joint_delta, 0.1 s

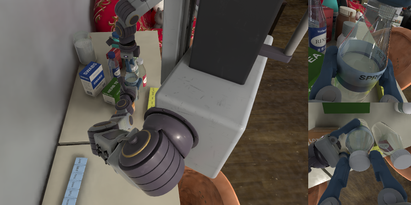R joints 121 31 46 105 58 -19 141, 388 -207 956, 0 -1 -100, 32 -95 1, 30. L joints 51 -9 60 50 -36 -2 73, 389 -209 866, 40 -92 -7, -92 -40 0, 63. Torso joints 598. Base. Camera -39 362 1536, 31 -57 -76, -88 -48 0

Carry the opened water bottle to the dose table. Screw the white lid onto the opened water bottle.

R498501501500499498504470 L497495502493501502500491 B500500500
